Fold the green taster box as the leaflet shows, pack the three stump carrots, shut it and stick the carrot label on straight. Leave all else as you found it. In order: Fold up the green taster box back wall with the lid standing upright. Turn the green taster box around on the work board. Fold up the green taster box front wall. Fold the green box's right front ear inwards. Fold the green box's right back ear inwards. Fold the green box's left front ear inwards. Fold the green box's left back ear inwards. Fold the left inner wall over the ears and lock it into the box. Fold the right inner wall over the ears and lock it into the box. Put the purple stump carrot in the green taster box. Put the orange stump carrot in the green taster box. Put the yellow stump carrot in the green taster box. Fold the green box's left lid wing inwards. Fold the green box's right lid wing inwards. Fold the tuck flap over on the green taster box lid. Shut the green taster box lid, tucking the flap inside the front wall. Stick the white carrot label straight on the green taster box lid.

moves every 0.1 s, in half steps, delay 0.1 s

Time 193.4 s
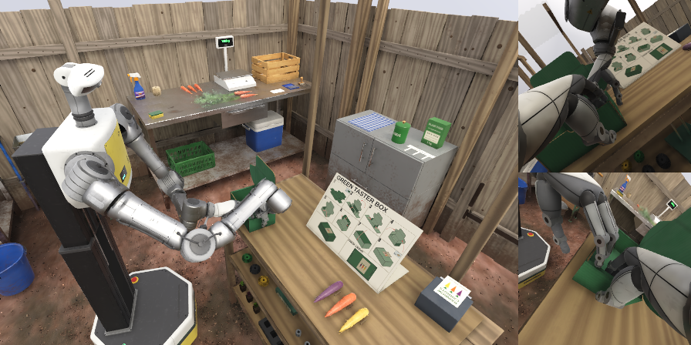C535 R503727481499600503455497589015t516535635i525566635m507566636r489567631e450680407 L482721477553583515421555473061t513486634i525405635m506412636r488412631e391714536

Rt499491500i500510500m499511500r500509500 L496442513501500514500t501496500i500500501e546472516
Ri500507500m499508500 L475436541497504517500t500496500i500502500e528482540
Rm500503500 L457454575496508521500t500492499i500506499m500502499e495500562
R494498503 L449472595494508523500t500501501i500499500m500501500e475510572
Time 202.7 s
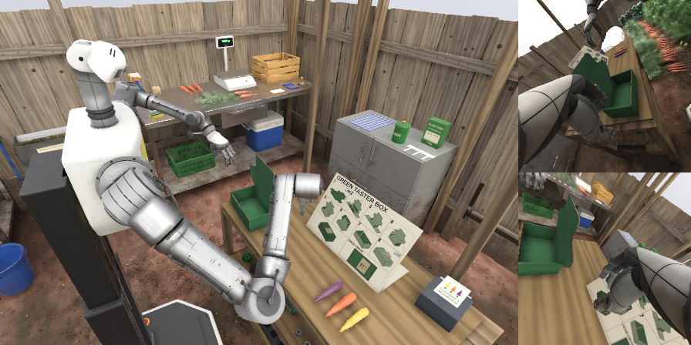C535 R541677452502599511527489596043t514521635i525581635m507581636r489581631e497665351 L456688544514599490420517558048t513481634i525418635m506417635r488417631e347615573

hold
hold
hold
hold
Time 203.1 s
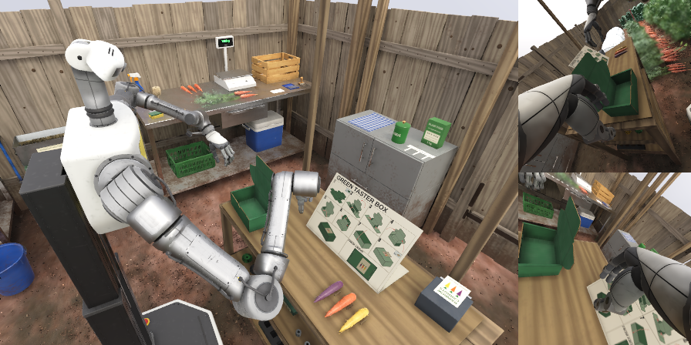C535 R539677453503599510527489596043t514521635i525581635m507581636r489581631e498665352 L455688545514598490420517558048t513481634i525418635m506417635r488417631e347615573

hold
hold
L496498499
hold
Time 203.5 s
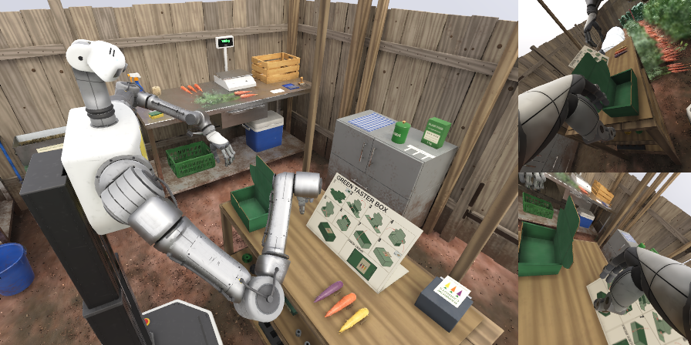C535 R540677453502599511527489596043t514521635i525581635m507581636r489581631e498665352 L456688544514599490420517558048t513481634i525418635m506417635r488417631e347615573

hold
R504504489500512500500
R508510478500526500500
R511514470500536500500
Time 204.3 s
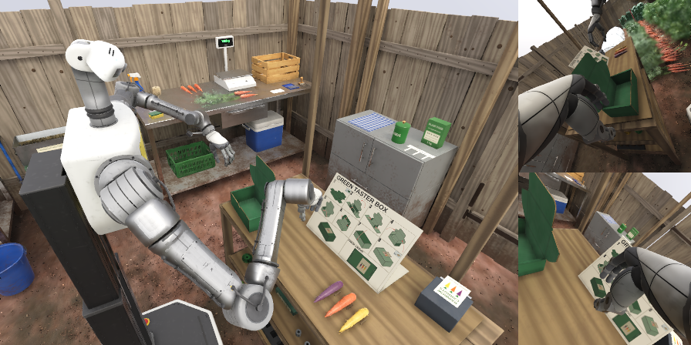C535 R543681446505599509557489582043t514521635i525581635m507581636r489581631e491671350 L455688544514599490420517558048t513481634i525418635m506417635r488417631e347615573

R513516469500538500500
R513516471500538500500
R511516470498538500500
R511514472498538500500
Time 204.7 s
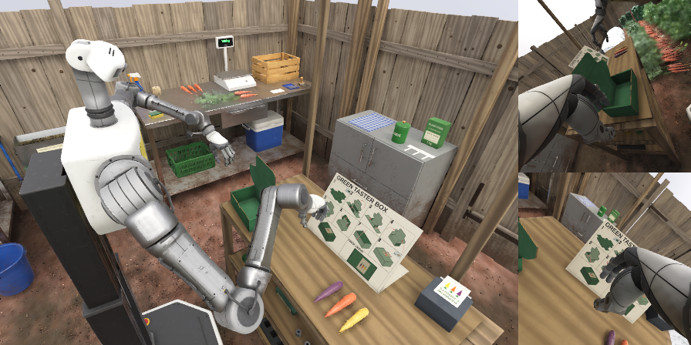C535 R546685440507599508578490562043t514521635i525581635m507581636r489581631e485676351 L455688545514599490420517558048t513481634i525418635m506417635r488417631e347615573

R511516472498538500500
R511518470500538500500
R511516470500538498500
R513514471498538498500
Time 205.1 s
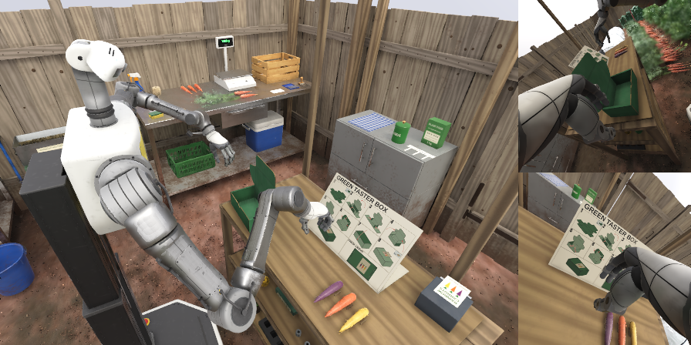C535 R549688434508599506592490538043t514521635i525581635m507581636r489581631e480681354 L455688545514599490420517558048t513481634i525418635m506417635r488417631e347615573

R513516471498538500500
R511516472498536500500
R511516470498538500500
R513516469500538500500
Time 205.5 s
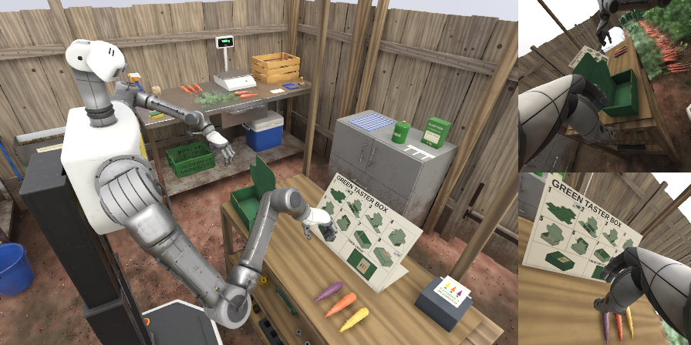C535 R552691428509600502599490512043t514521635i525581635m507581636r489581631e477684358 L455688545514599490420517558048t513481634i525418635m506417635r488417631e347615573

R513516471500538500500
R511514472498538500500
R513514471498538500500
R513516471500538500500
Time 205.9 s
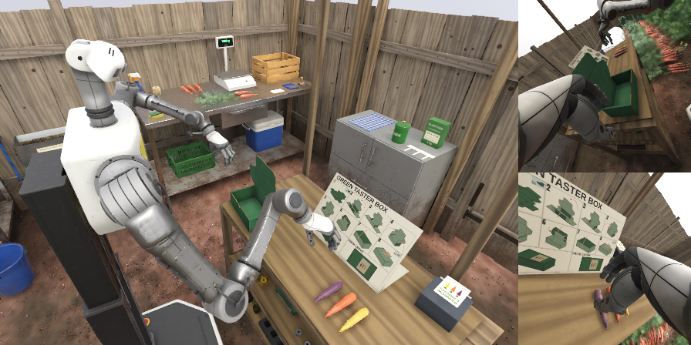C535 R554695422509600500598491484043t514521635i525581635m507581636r489581631e475686364 L455688545514599490420517558048t513481634i525418635m506417635r488417631e347615573

R513516469500538500500
R511516470498536500500e506498523
R513514469498538500500e508496523
R513514471500538500500e509496527
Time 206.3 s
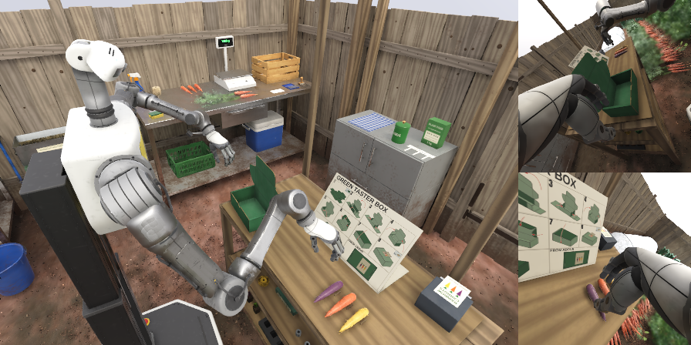C535 R557699416508600497590491457043t514521635i525581635m507581636r489581631e474687369 L455688545514599490420517558048t513481634i525418635m506417635r488417631e347615573

R513514471500538500500
R513516469500538500500
R511516472498536500500
R513514471498538500500
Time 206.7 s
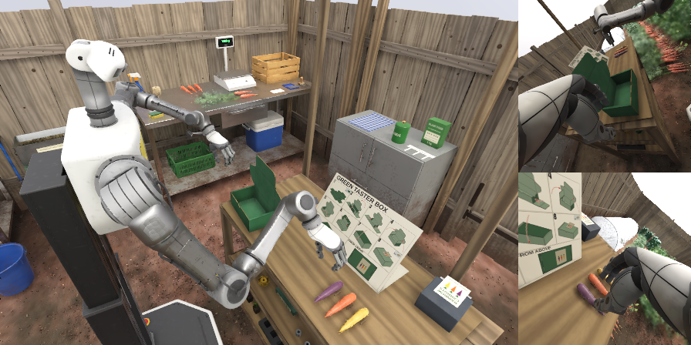C535 R560702410507600495574492434043t514521635i525581635m507581636r489581631e476686374 L455688545514599490420517558048t513481634i525418635m506417635r488417631e347615573

R513514471500538500500
R513516469500538500500
R513514469500536500500
R508510478500526500500
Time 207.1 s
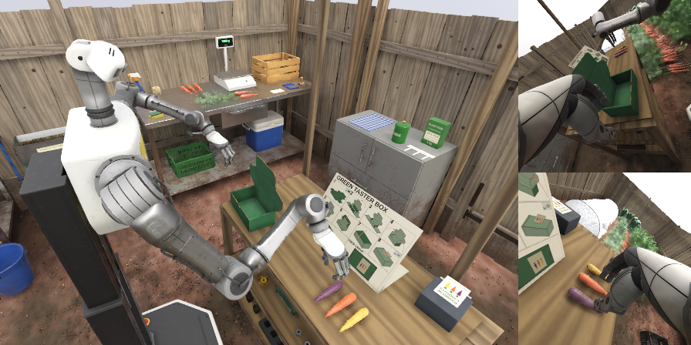C535 R563705404505600493553492416043t514521635i525581635m507581636r489581631e478685380 L455688545514599490420517558048t513481634i525418635m506417635r488417631e347615573

hold
hold
R499534496503500504500
R503570493507500505500e491506496
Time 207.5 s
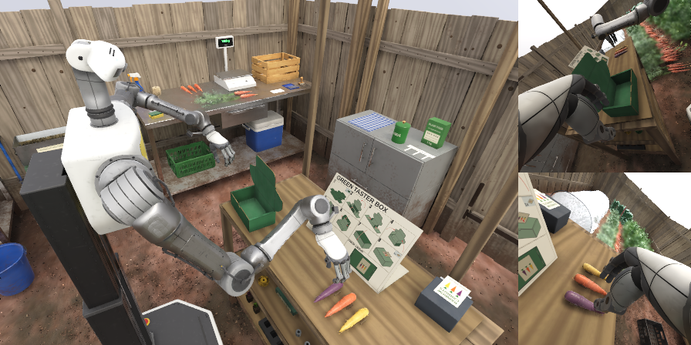C535 R564707402504600493546492412043t514521635i525581635m507581636r489581631e479684383 L455688545514599490420517558048t513481634i525418635m506417635r488417631e347615573

R503584495509500504500e489506494
R503578495509500504500e491506498
R501562496507500503500
R499546496
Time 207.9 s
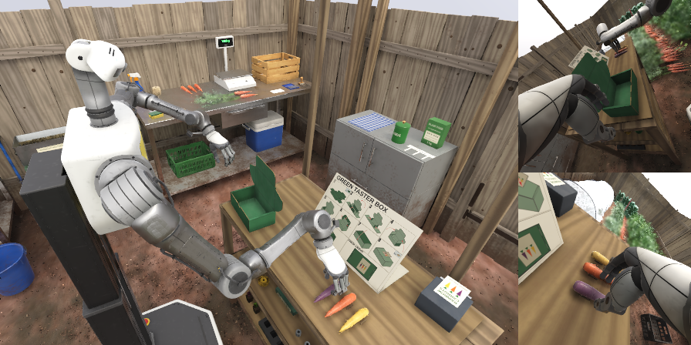C535 R565724402500600499546499411043t514521635i525581635m507581636r489581631e477685382 L455688545514599490420517558048t513481634i525418635m506417635r488417631e347615573

R498534498
R498532498
R500520498
hold
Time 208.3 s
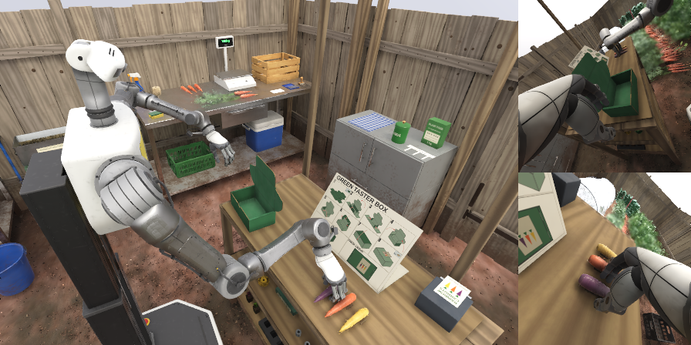C535 R564732402500600499546499411043t514521635i525581635m507581636r489581631e475686382 L455688545514599490420517558048t513481634i525418635m506417635r488417631e347615573

hold
Rt501504500i500498500m500498500r500498500
Rt501507500i500495500m500495500r500495500
Rt501507500m500495500
Rt501506500i500495500m500495500r500495500
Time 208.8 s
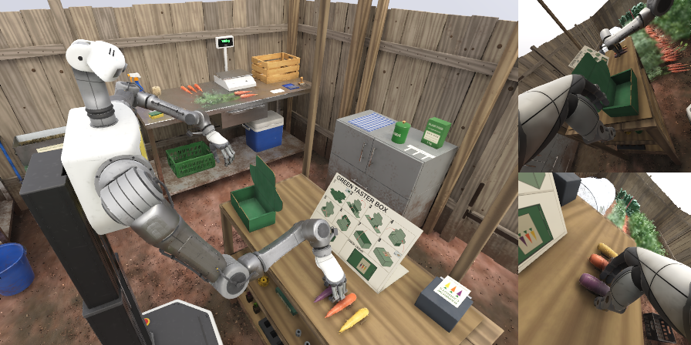C535 R565732402500600499546499411036t514526635i525578635m507578636r489578631e475686382 L455688545514599490420517558048t513481634i525418635m506417635r488417631e347615573

Rt501505500i500495500m500495500r500495500
Rt501505500i500495500m500495500r500495500
Rt501505500i500495500m500495500r500495500
Rt501505500i500495500m500494500r500495500
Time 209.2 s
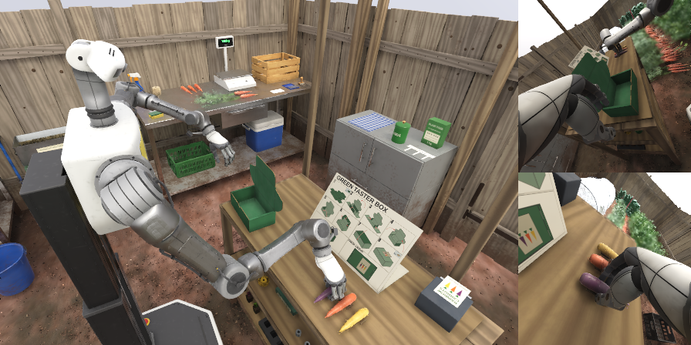C535 R565732402500600499546499411024t515532635i525572635m507572636r489572631e475686382 L455688545514599490420517558048t513481634i525418635m506417635r488417631e347615573

Rt500500499i500495500m500499500r500495500
Rt501506498i499498499m500499499r500495500
Rt501512496i499496498m500498498
Rt502517495i499494497m500496498
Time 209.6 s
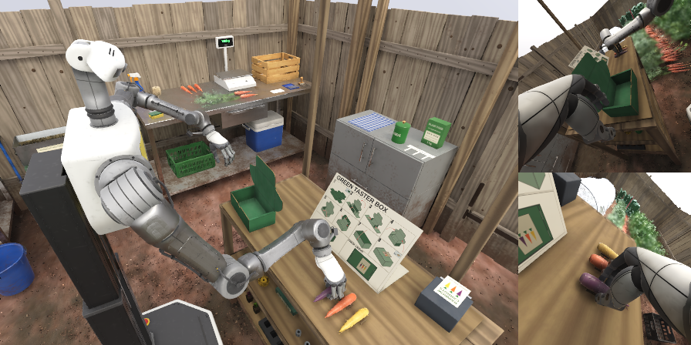C535 R565732402500600499546499411022t515532634i525570636m507570635r489567632e475686382 L455688545514599490420517558048t513481634i525418635m506417635r488417631e347615573

Rt501516496i499493498
Rt501514496r500497499
Rt501514496i499492498
Rt501514496
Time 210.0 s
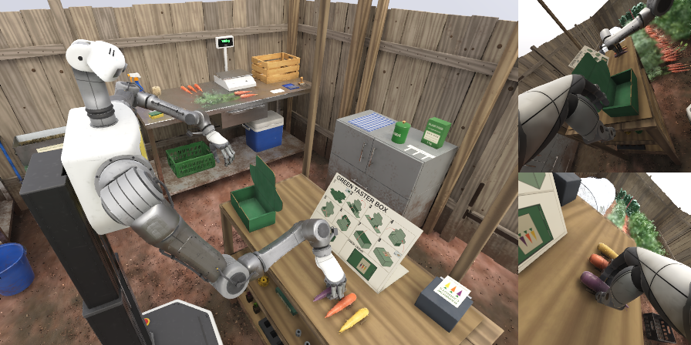C535 R565732402500600499546499411020t516534634i524570635m507570635r489567632e475686382 L455688545514599490420517558048t513481634i525418635m506417635r488417631e347615573

Rt501514496
R497492496t501514496
R498456498498500498500t501514496
R498416500493500497500t501514496
R493394507493496495500t501514496
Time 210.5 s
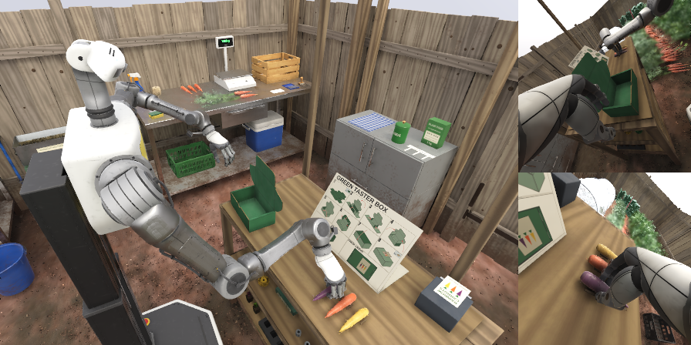C535 R564729402500600499546499411020t516534634i524570635m507570635r489567632e475686382 L455688545514599490420517558048t513481634i525418635m506417635r488417631e347615573

R482398514493488495500t500514496e513492495
R467424529495478497500t500514496e498502490
R455456541496468499500t500514496e484510491
R448480548498464500500t500514496e472516491
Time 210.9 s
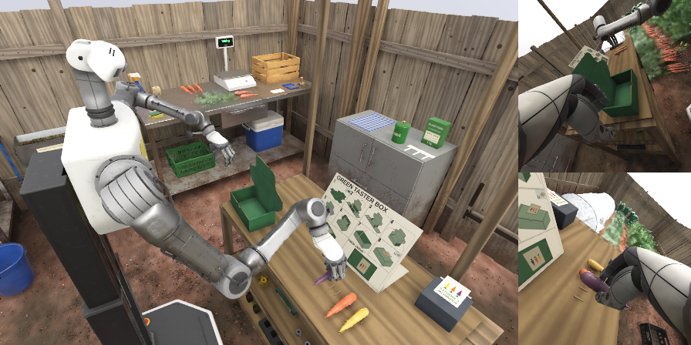C535 R561709406504600494554493416020t516534634i524570635m507570635r489567632e476686381 L455688545514599490420517558048t513481634i525418635m506417635r488417631e347615573

R448490548500462500500t500514496e470516489
R448496548500462500500t500514496e470516489
R448496548500464500500t500514496e473514489
R450496548500464500500t500514496
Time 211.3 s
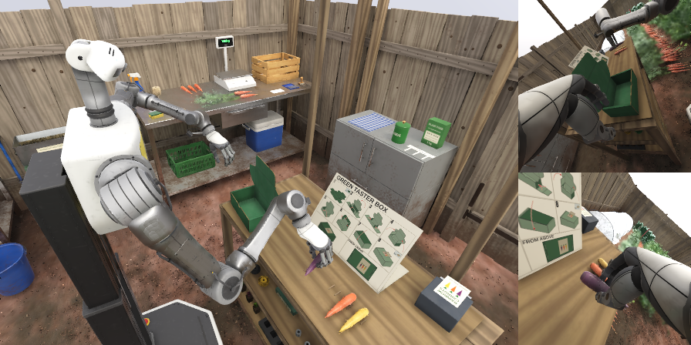C535 R551706417507600494574491434020t516534634i524570635m507570635r489567632e469689379 L455688545514599490420517558048t513481634i525418635m506417635r488417631e347615573

R450498548500464500500t500513496
R450496548500462500500t500513496
R448496548500462500500t500513496r500497499
R448494548502464500500t500514496e488506488
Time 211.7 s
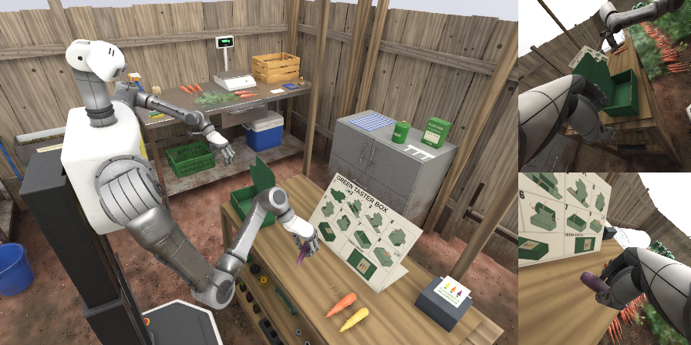C535 R540706428508600495589490456020t516534634i524570635m507570635r489567632e464692376 L455688545514599490420517558048t513481634i525418635m506417635r488417631e347615573

R448496548502464500500t500514496
R450496548500464500500t500514496
R450496548500462500500t500513496
R448496550500462500500t500513496
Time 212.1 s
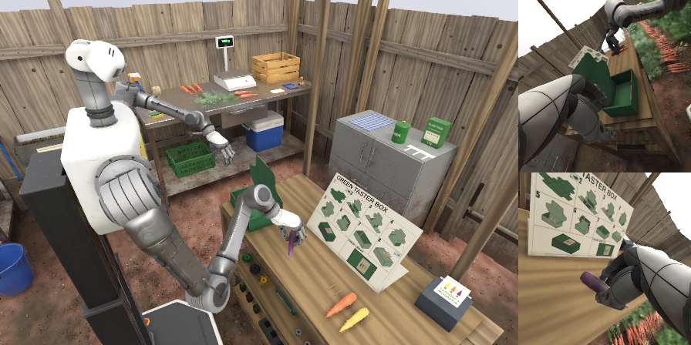C535 R529705439510599498598490482020t516534634i524570635m507569635r489567632e461693374 L455688545514599490420517558048t513481634i525418635m506417635r488417631e347615573

R447496553500464500500t499513496i500493498e498500498
R444496561502466500500t499514496e501498508
R442498570502466500500t499514496
R442500580502470500500t499514496
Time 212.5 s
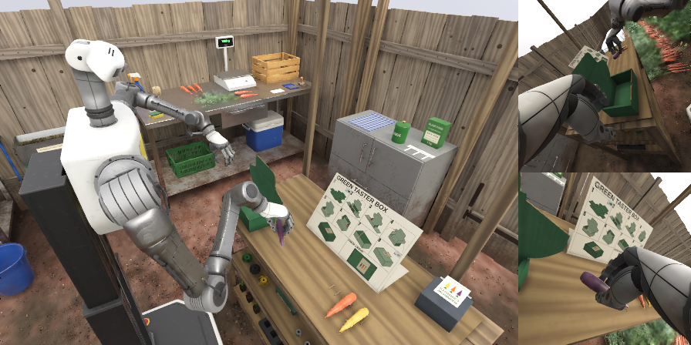C535 R518704451511599500599489508020t516534634i525570635m507569635r489567632e460694374 L455688545514599490420517558048t513481634i525418635m506417635r488417631e347615573

R445502586502478500500t499514496
R447502589502482498500t499514496e498496557
R447504589502486498500t499514496e499494559
R447504589504486497500t499514496e495494562
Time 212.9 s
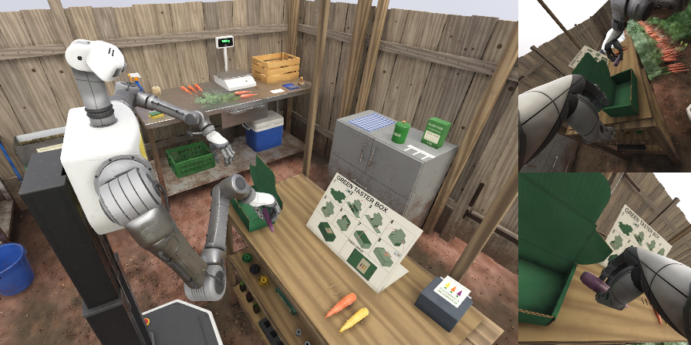C535 R506705470512599502596488526020t516534634i525570635m507569635r489567632e458694383 L455688545514599490420517558048t513481634i525418635m506417635r488417631e347615573

R448504591504486497500t499513496e490492565
R448502591504486497500t499513496r500496498e490488565
R447502589504486497500t499513496e508480564
R448502591504486497500t499514496r500497499e540468560
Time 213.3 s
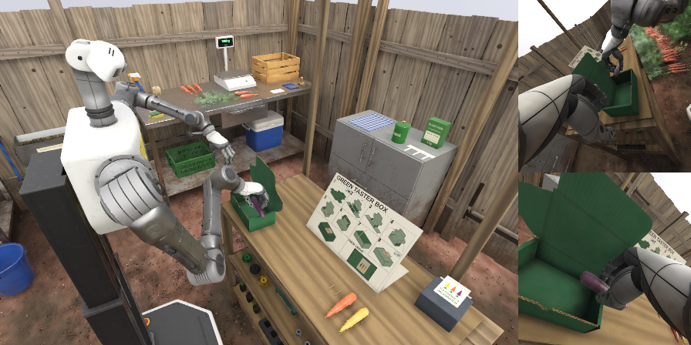C535 R496706490514599505592485535020t516534634i525570635m507569635r489566631e457692396 L455688545514599490420517558048t513481634i525418635m506417635r488417631e347615573

R453504584502488498500t499514496r500498499e556460559
R472502548502492498500t499514496e540470537
R490498514t499514496
Rt499514496m499497499
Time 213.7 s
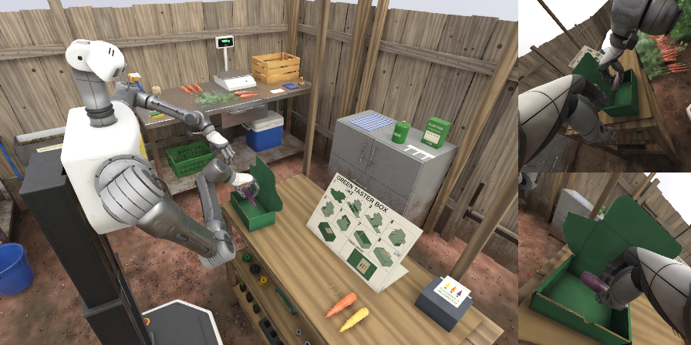C535 R487708507516598506589483543020t516534634i525570635m507569635r489566631e465685407 L455688545514599490420517558048t513481634i525418635m506417635r488417631e347615573

Rt499514496
Rt499514496r500498499
Rt499514496
R502500498t499514496
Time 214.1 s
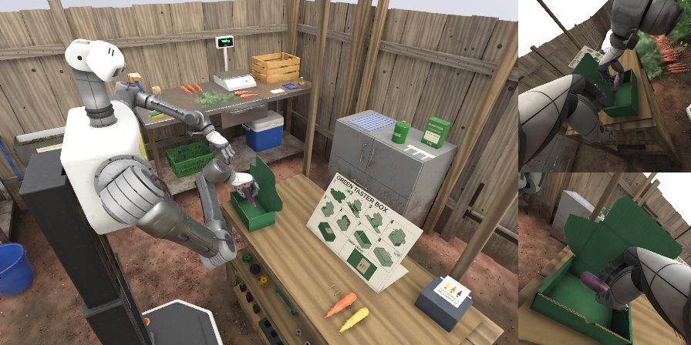C535 R486707506516598507589482543020t516534634i525570635m506569635r488566631e465685407 L455688544514599490420517558048t513481634i525418635m506417635r488417631e347615573

Rt499514496
Rt499514496
Rt498514496r500499500
Rt498514496
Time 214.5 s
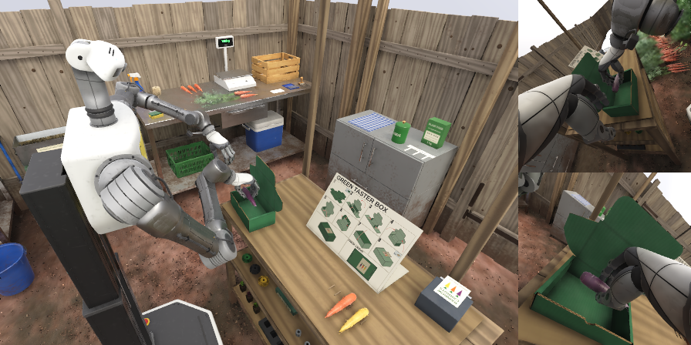C535 R487707507516598507589483543020t516534634i525570635m506569635r488567631e465685407 L455688545514599490420517558048t513481634i525418635m506417635r488417631e347615573

R500498498t498514496
R504512499t498514496r500498499
R513536504502500498500t498514496
R517556505503500493500t498514496
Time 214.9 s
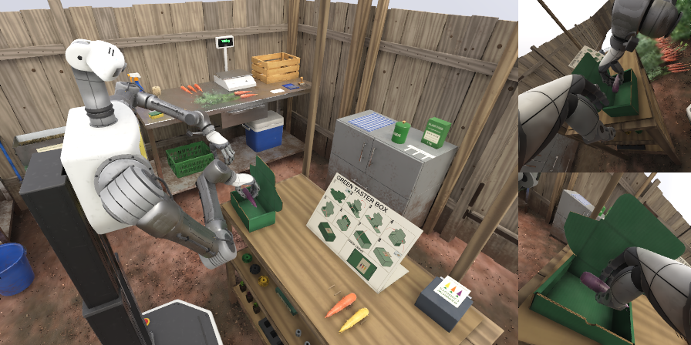C535 R488710507516598507589482543020t516534634i525570635m506569635r488567631e465685407 L455688545514599490420517558048t513481634i525418635m506417635r488417631e347615573

R519562505505500493500t498514496
R517560505505500495500t498514496e503502493
R515554503505500495500t498514496e504500497
R509544502t498514496
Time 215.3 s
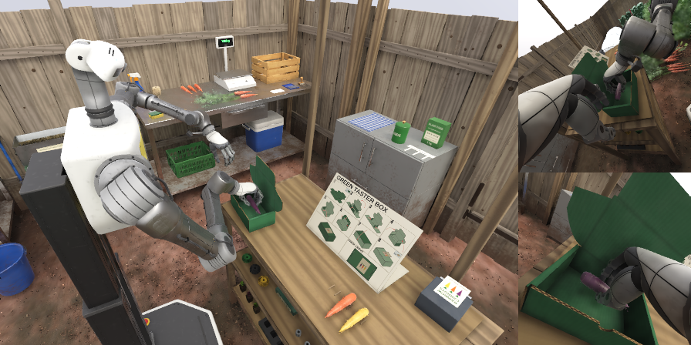C535 R492723509520597509588478542020t516534634i525570635m506569635r488567631e465686405 L455688545514599490420517558048t513481634i525418635m506417635r488417631e347615573

R502532500t498514496
R500526498t498514496
R499524496t498514496
R499516496t499507498i500496499m500499500r500499500
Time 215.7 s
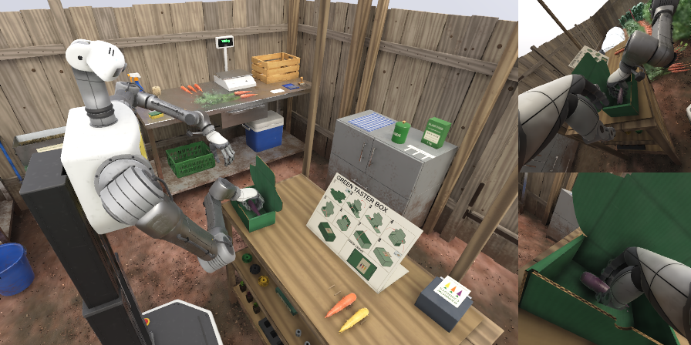C535 R493730509521597510588476542020t516534634i525570635m506569635r488567631e464687404 L455688545514599490420517558048t513481634i525418635m506417635r488417631e347615573

R499506496t500501500i500499500m500499500r500499500
Rt500499500i500501500m500501500r500501500
hold
R500502498500500498500t500498500i500501500m500501500r500501500
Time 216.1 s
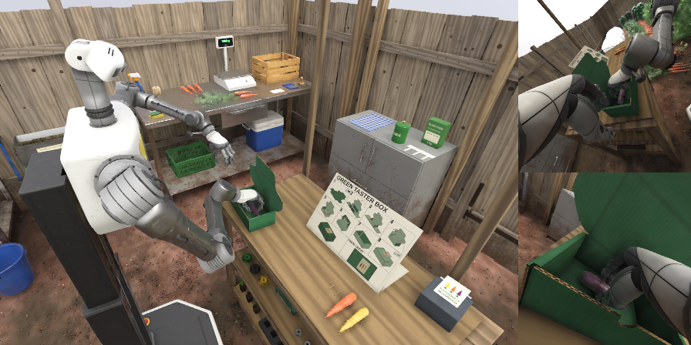C535 R493731509521597511588476542021t516534634i525572635m506571635r488568631e463687404 L455688545514599490420517558048t513481634i525418635m506417635r488417631e347615573

Rt500497500m500501499r500501500
Rt499493500i500504499m500505499r500505500
Rt498489501i500507500m500506500r500508500
R499502496t498488501
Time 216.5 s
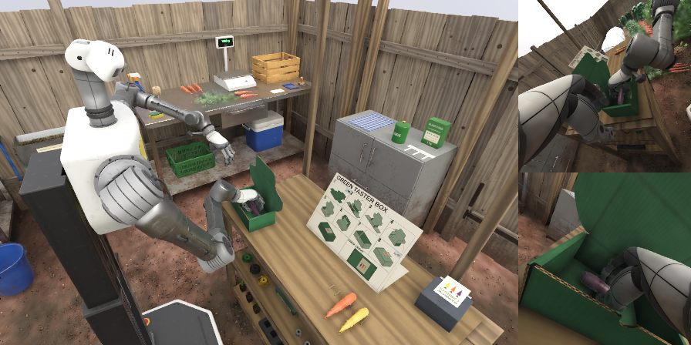C535 R493731509522597510587476542025t516532633i525574635m506574634r488571631e463687404 L455688545514599490420517558048t513481634i525418635m506417635r488417631e347615573

Rt498487501i500502501m500503501
Rt498486501i500499500
Rt498486502i500498500r500501500
Rt498486502m501503501
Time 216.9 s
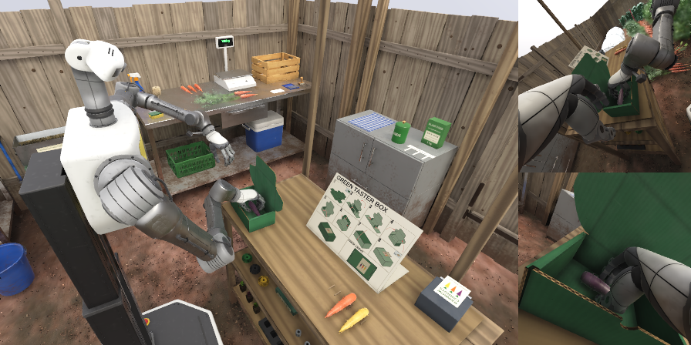C535 R493731509522597511587475542032t515529633i525578636m506575635r488577631e463687404 L455688545514599490420517558048t513481634i525418635m506417635r488417631e347615573

Rt498486502
Rt498486501
R499486496t498486502m500503500
R497452496t497485502e513492504
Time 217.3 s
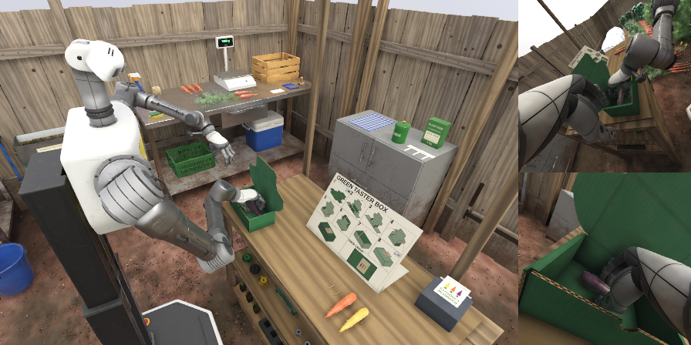C535 R493731509522597511588476542035t514525633i525577636m507576636r488577631e463687404 L455688545514599490420517558048t513481634i525418635m506417635r488417631e347615573

R493424495498500502500t499495501m500503500r500501500e515490505
R486414490499500504500t501507499m500502499e510492508
R475418486497500507500i500502500r500502500e502496510
R464422482496500509500t501507499m500500499e497496515
